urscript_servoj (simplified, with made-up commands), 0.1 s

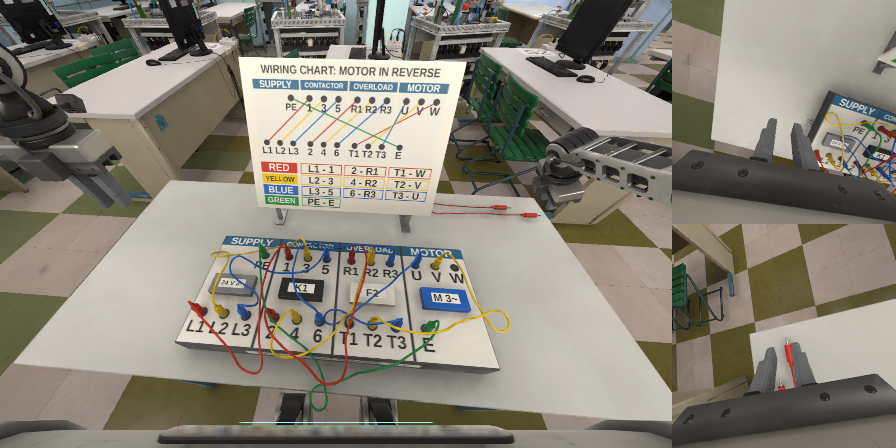R joints 78 52 -98 52 -119 65 -73, 551 -573 78, 16 -50 -85, -98 4 -21, 21. L joints 103 75 -98 100 -86 94 -154, 411 401 217, 0 0 -100, 1 -100 0, 21. Torso joints 430. Base. Head 0 50. Camera 117 0 499, 64 0 -77, 0 -100 0
right: servoj([1.3679, 0.9152, -1.7055, 0.9106, -2.0689, 1.1420, -1.2698])
right: rq_move(205)
left: servoj([1.7979, 1.3134, -1.7048, 1.7537, -1.4985, 1.6469, -2.6933])
left: rq_move(205)
set_torso([0.430])
set_base([0.000, 0.000, 0.0000])
set_head([-0.0001, 0.8729])

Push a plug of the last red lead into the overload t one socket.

right: servoj([1.3569, 0.9034, -1.7053, 0.8903, -2.0665, 1.1298, -1.2722])
right: rq_move(215)
set_base([0.000, 0.000, 0.0003])
set_head([-0.0026, 0.8719])
